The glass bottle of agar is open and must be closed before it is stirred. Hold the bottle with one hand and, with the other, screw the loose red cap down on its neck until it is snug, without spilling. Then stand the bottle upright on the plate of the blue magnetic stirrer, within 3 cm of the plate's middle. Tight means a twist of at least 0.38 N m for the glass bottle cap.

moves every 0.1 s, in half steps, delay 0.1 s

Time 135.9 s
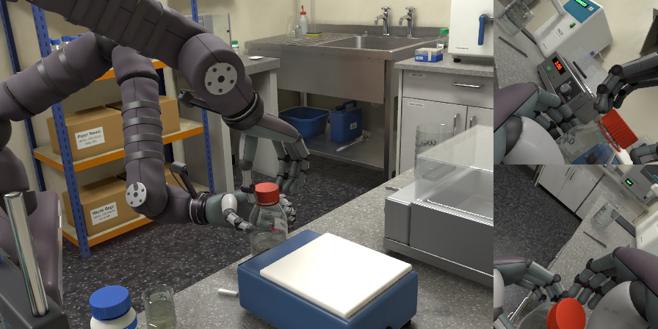C520 R502588452500600499565501576053t515508640i521576640m503576640r488576636l473578621e411491405 L502602453546499411411504454055t516494640i521423641m504423641r488423636l473428620e430531533

R496496503500420500500
R496498503500426500500
R497498501500450500500
R497500501502476501500 Lt492459489l499501500
hold
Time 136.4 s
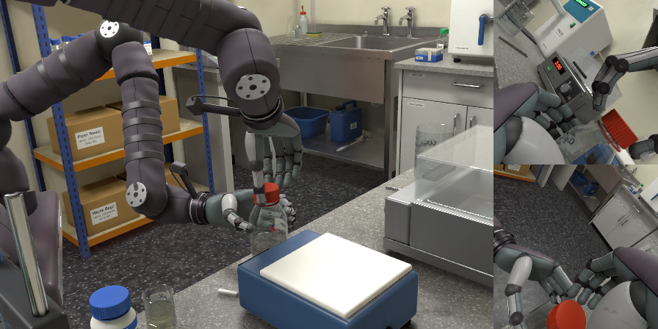C520 R502587452501600500523500597053t515508640i521576640m503576640r488576636l473578621e420494404 L502602453546499411411504454055t516494640i521423641m504423641r488423636l473428620e430530533

hold
hold
hold
hold
R496494498498502499500t500511499i500490500m501489500r500489500l500489500
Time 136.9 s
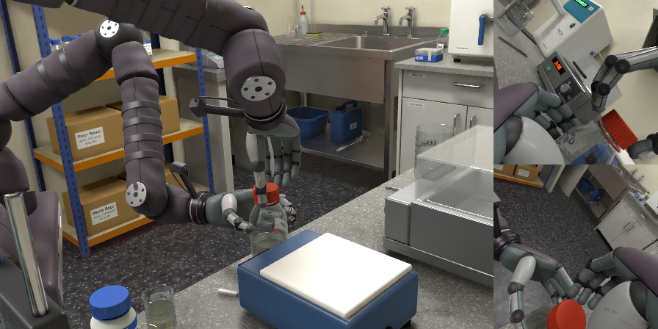C520 R502587452500600500521500598053t515508640i521576640m503576640r488576636l473578621e420495404 L502602453546499411411504454055t515493640i521423641m504423641r488423636l472428621e430530532

R497492496t500513499i500489500m501488500r500488500l500488500
R497492496500504500500t500511500i500489500m500488500r500488500l500488500
R498494499500510500500t500495500i500496500m500493500r500495500l500496500
R498496499500532500500t500509498i499494498m500498498
R498496499500556500500t502526493i499487495m500495496
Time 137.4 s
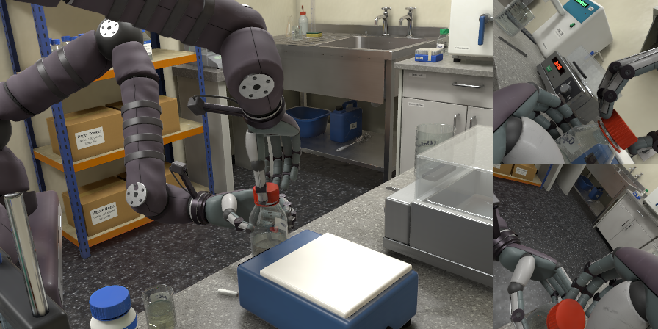C520 R502587452500600500525500597038t515513640i522566641m504564641r488563636l473565621e418494404 L502602452546499411411504454055t515494640i521423641m504423641r488423636l472428621e430530532

R496496498501570498500t503540488i498482493m500493495 Lt492460490r500505499l501501500
R497496501499570497500t503536489m500491496
R497496501499568497500t504537489i498476492m501486496r500496500l500496500
R499496502498564499500m501485496l500495500
R500496500501558498500
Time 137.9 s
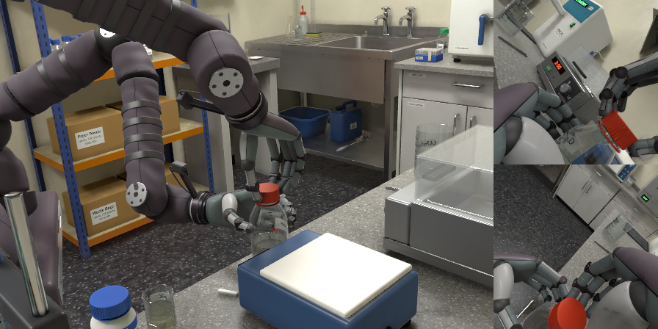C520 R502587451500600499568500574033t515518639i521567640m504566640r487561636l473564621e408490404 L502602453546499411411504454055t515494640i521423641m504423641r487423636l473428621e430530532

R499496502501552498500t503537488i498475491
R497496501501548498500
R496496503500548500500
R496496503500548500500
R498498504500554500500
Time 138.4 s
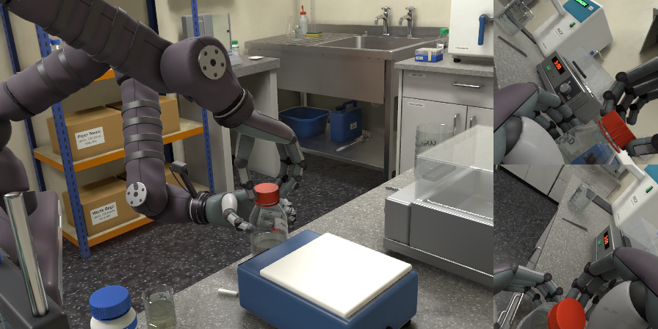C520 R502587451500600500590500543033t515518639i521567641m504565641r488559636l473561621e404489404 L502602452546499411411504454055t515494640i521423641m504423641r487423636l473428621e430530532

R499496502501560498500
R499496502501564498500
R499496502501574498500
R499498502500590500500
R499498502500600500500
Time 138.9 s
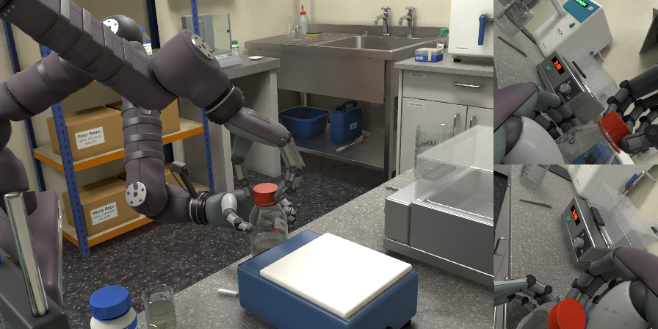C520 R502587451500600500600500498033t515518639i521567641m504565641r488559636l473561621e406489405 L501602452546499411411504454055t515494640i521423641m504423641r487423636l473427621e430530533

R499498502500598500500e551504545
R498496504498586499500
R497496501498570499500
R497498501498556499500
R497498501500550500500t511537488m500484493
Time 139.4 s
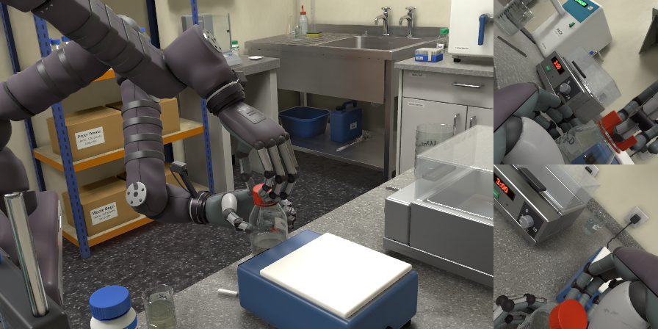C520 R502587452501600500579500438033t509518639i522566641m504566642r488559636l473561621e415490414 L501602452546499411411504454055t514494640i521423641m504423641r488423636l473427621e430530533

R497498501500546500500
R497498501500546500500
R497496501499542502500t513537488i498477492
R497496501499534502500 Lt494460490l499502500
R497496501499524502500t516538488 L498508504
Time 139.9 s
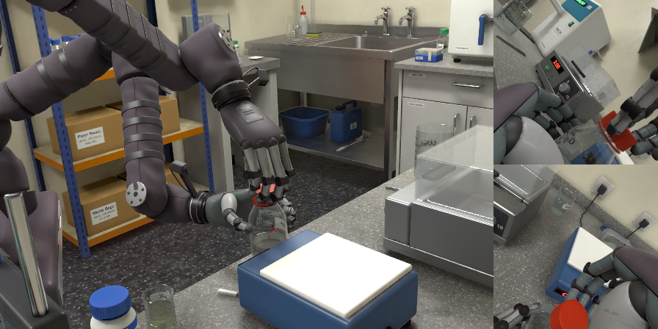C520 R502587452501600500555499417032t507518639i523565641m504567641r488559636l473561621e420491419 L501602452545499411411504455055t514494640i521423641m504423641r488422636l473427621e430530533

R496498500500520500500
R497498501500498500500t519538488 L497498501500500500500
Rt520538487i496478491m500483493
hold
Rt521538487
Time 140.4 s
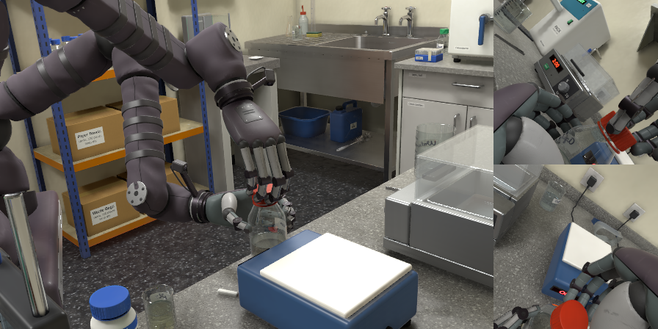C520 R502587452501600499553499415033t507518639i523565641m504567641r488559636l473561621e421491419 L501602452543499410410503457055t514493640i521423641m504423641r487422636l472427621e429530533

hold
R498498499500502500500t522537488i497478492 Lt496467494i500521495m501513497r501505499l500502500
R498498499500488500500t521535489i497480492m501485494 Lt498487499i500508499m500505499r500502500l500501500
R499498502500474500500t521533490i497480493 Lt500501500i500499500m500499500r500499500l500499500
R499498502500476500500t520532491i497481493m500486495 Lt500503500i500497500m500497500r500497500l500497500
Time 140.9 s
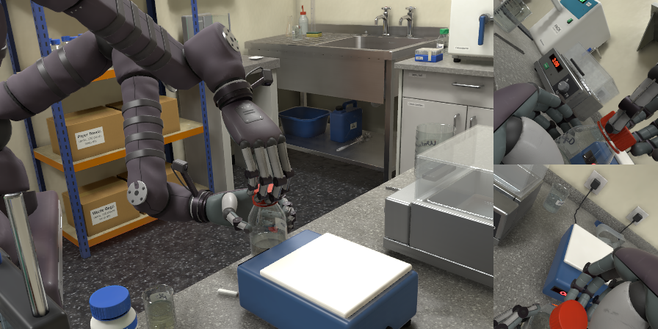C520 R502587452501600499558499418033t511517639i522565641m504566641r488559636l473561621e419491418 L501602452543499410410503457057t514494640i521422641m504422642r487421637l472426621e429530534

Rt517531491m500487495 L498498499t499505500i500496499m500496499r500495499l500495500
Rt506531491m500492496 Lt500509499i500493499m500492499r500491499l501488499
Rt496531491i499479492m501494497 Lt501506500i500494499m500492499r500495500l501487499
R498498499t491529493i500480493m501495498 Li500495499m500496499r500498500
R497494501t490523495i500482494m501496498 L496498503t501505500i500492500m500495500r500496500l500493500
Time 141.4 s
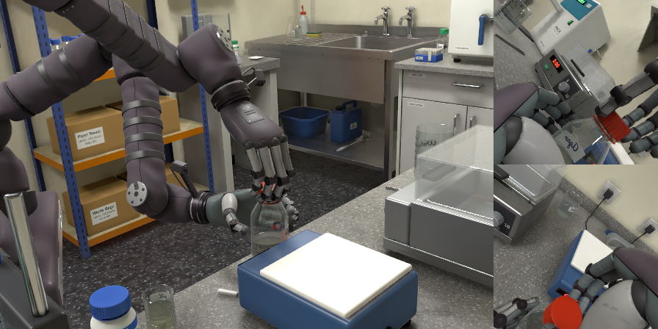C520 R502587452500600500564500423030t531518639i519566641m503560640r488559636l473561621e418491417 L501602452544499410410504456075t514502640i521412640m504412641r487413636l473412620e430530533

R497480501t490523495 L490496515t500506500i500494500m500496500r500494500l500495500
R498458499t491524495 L484492530i500497500l500495500
R500424496t494527493i500481493m501493496 L474488552i500501500l500497500
R503394490t497530492i500480493m501491496 L466486564
R508380477t499535490i500477492m501489496 L461486572
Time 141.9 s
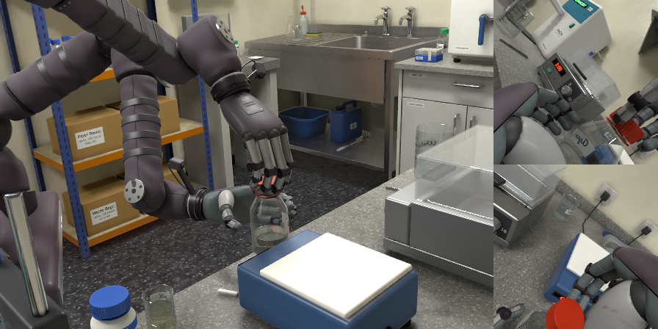C520 R502580451501600500564499423033t520517640i520567641m503564640r488559636l473561621e415489415 L498601458545499411411504455086t514508640i521407640m504408641r487407636l473405620e427527538

R514382460500498500500t500538487i499475490m501488495 L460486574
R528406435 L466488564
R537432413t500538488 L473490551
R546458397t499537488 L483494532
R549476388
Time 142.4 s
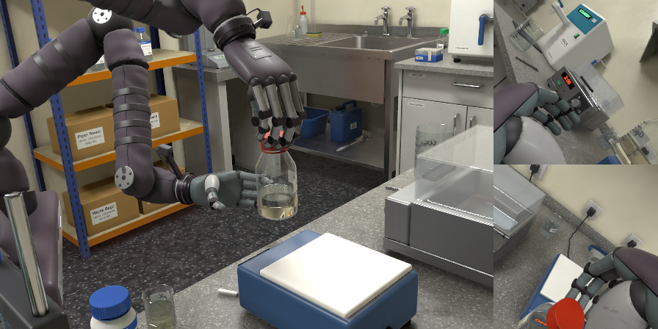C520 R508560439500600500565500424033t519518640i522566641m504564641r488559636l473561621e409489410 L492599471545499411411504455086t514508640i521408640m504408641r487407636l473405620e422523546

R550488386t499535489i498477491
R548494385t500533490i498478492
R547500391
R541506402t501531491m501488495
R532518424500500500500i498479492
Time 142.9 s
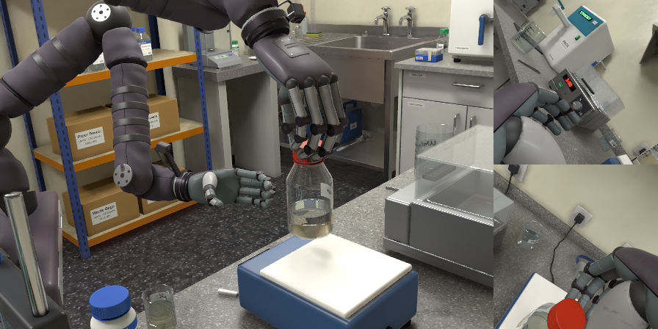C520 R519558415500600500565500424033t516518640i522566641m503565641r488559636l473561621e411490407 L491598473545499410411504455086t514508640i521408640m504408641r487407636l473405620e421523547

R522526450
R510528473
R503520490
R499514497
R497510501
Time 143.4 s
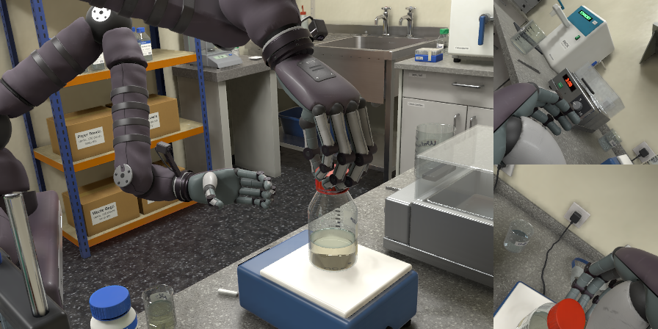C520 R523564406500600500565500424033t516517640i521566641m504565641r488559636l473561621e414491407 L491598472545499410411504455086t514508640i521408640m504408641r487407636l473405620e421523547

hold
R496500503
Rt500532491
hold
hold
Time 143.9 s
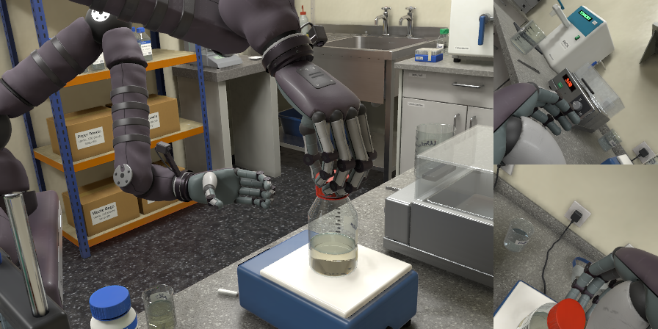C520 R523565406500600500565500424033t516517640i521566641m504564641r488559636l473561621e414491407 L491598472545499410411504455086t514508640i521408640m504408641r487407636l473405620e421523547

R497496501
hold
hold
hold
hold
